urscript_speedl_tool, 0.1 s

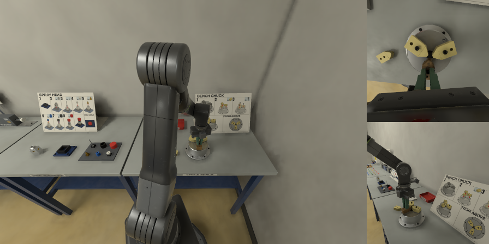R 95 571 522, 0 100 0, 97 0 23, 8. Base. Camera 1543, 0 62 78, 100 0 0

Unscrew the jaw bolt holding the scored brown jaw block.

speedl(in_tool([0.000, 0.000, 0.000, 0.00, 0.04, -0.61]), a=5)
rq_move(254)
set_base([0.000, 0.000, 0.00])
